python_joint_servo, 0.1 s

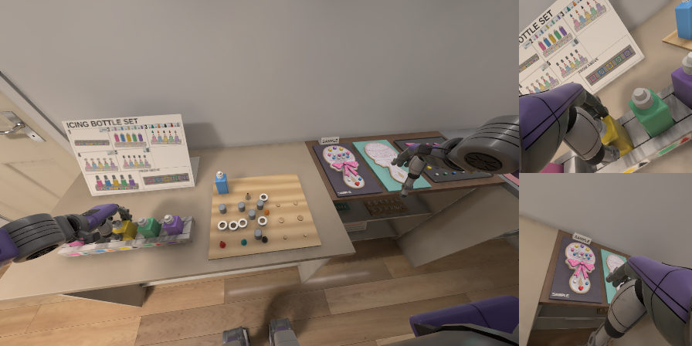R joints 110 104 -111 127 50 -64 62, 332 -450 1062, 0 0 -100, 88 -48 0, 96, tips 15 -12 123, 21 106 124, 4 106 125, -13 107 122. L joints 71 82 -102 107 32 -27 62, 383 381 902, 0 0 -100, -100 4 0, 39, tips 15 -18 125, 23 -72 126, 6 -72 126, -10 -42 56. Torso joints 537. Base. Camera 84 -12 1430, 65 -10 -75, -15 -99 0
right.servo_j([1.912, 1.816, -1.933, 2.214, 0.875, -1.110, 1.078])
right.gripper.move(0.096)
right.move_thumb(0.015, -0.012, 0.123)
right.move_index(0.021, 0.106, 0.124)
right.move_middle(0.004, 0.106, 0.125)
right.move_ring(-0.013, 0.107, 0.122)
left.servo_j([1.232, 1.425, -1.779, 1.871, 0.555, -0.476, 1.074])
left.gripper.move(0.039)
left.move_thumb(0.015, -0.018, 0.125)
left.move_index(0.023, -0.072, 0.126)
left.move_middle(0.006, -0.072, 0.126)
left.move_ring(-0.010, -0.042, 0.056)
torso.move(0.537)
base.move(0.000, 0.000, 0.000)

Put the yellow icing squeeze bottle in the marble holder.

left.servo_j([1.235, 1.427, -1.779, 1.873, 0.560, -0.478, 1.069])
left.gripper.move(0.042)
left.move_thumb(0.015, -0.017, 0.124)
left.move_index(0.023, -0.074, 0.126)
left.move_middle(0.006, -0.074, 0.126)
